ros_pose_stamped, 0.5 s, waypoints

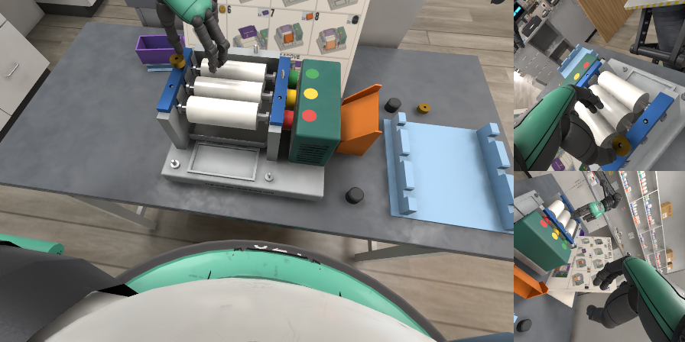R 474 -272 1123, 46 20 -87, 10 96 27, 33, tips 15 23 125, 23 71 125, 6 71 125, -10 40 66, -22 39 60. L 451 178 1006, -1 0 -100, 34 94 0, 68, tips 13 -2 124, 24 -84 126, 6 -84 125, -10 -40 66, -21 -39 59. Base. Head 9 60. Camera 108 11 1297, 40 8 -91, 15 -99 -1
right_pose: {position: {x: 0.4741, y: -0.2717, z: 1.1228}, orientation: {x: 0.079, y: 0.963, z: 0.121, w: 0.229}}
right_gripper: {position: 0.0332}
right_thumb: {thumb_x: 0.0147, thumb_y: 0.0228, thumb_z: 0.1246}
right_index: {index_x: 0.0234, index_y: 0.0709, index_z: 0.1252}
right_middle: {middle_x: 0.0064, middle_y: 0.0712, middle_z: 0.1250}
right_ring: {ring_x: -0.0101, ring_y: 0.0401, ring_z: 0.0658}
right_little: {little_x: -0.0216, little_y: 0.0387, little_z: 0.0598}
left_pose: {position: {x: 0.4509, y: 0.1776, z: 1.0057}, orientation: {x: -0.171, y: -0.985, z: -0.001, w: 0.006}}
left_gripper: {position: 0.0676}
left_thumb: {thumb_x: 0.0128, thumb_y: -0.0017, thumb_z: 0.1238}
left_index: {index_x: 0.0236, index_y: -0.0840, index_z: 0.1256}
left_middle: {middle_x: 0.0064, middle_y: -0.0845, middle_z: 0.1254}
left_ring: {ring_x: -0.0096, ring_y: -0.0398, ring_z: 0.0657}
left_little: {little_x: -0.0213, little_y: -0.0390, little_z: 0.0593}
base: {forward: 0.0000, left: 0.0000, turn_left: 0.000}
head: {pan: 0.152, tilt: 1.047}

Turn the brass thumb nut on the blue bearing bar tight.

right_pose: {position: {x: 0.4732, y: -0.2722, z: 1.1231}, orientation: {x: 0.079, y: 0.962, z: 0.121, w: 0.230}}
right_gripper: {position: 0.0331}
right_thumb: {thumb_x: 0.0145, thumb_y: 0.0229, thumb_z: 0.1246}
right_index: {index_x: 0.0234, index_y: 0.0708, index_z: 0.1252}
right_middle: {middle_x: 0.0064, middle_y: 0.0712, middle_z: 0.1251}
right_ring: {ring_x: -0.0101, ring_y: 0.0402, ring_z: 0.0654}
right_little: {little_x: -0.0214, little_y: 0.0387, little_z: 0.0599}
left_pose: {position: {x: 0.4199, y: 0.1889, z: 1.0049}, orientation: {x: -0.172, y: -0.985, z: 0.002, w: 0.005}}
left_gripper: {position: 0.0570}
left_thumb: {thumb_x: 0.0140, thumb_y: -0.0121, thumb_z: 0.1245}
left_index: {index_x: 0.0236, index_y: -0.0847, index_z: 0.1255}
left_middle: {middle_x: 0.0064, middle_y: -0.0847, middle_z: 0.1253}
left_ring: {ring_x: -0.0104, ring_y: -0.0402, ring_z: 0.0653}
left_little: {little_x: -0.0205, little_y: -0.0386, little_z: 0.0591}
base: {forward: 0.0000, left: -0.0004, turn_left: -0.001}
